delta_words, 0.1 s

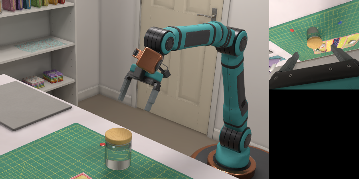R 21 568 1245, -34 86 -38, 73 -1 -68, 110. Camera 783, 1 39 92, 100 -4 0

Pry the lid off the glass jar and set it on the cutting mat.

R left 20 down 31 near 24 tipnear 1 ccw 2 tipleft 2
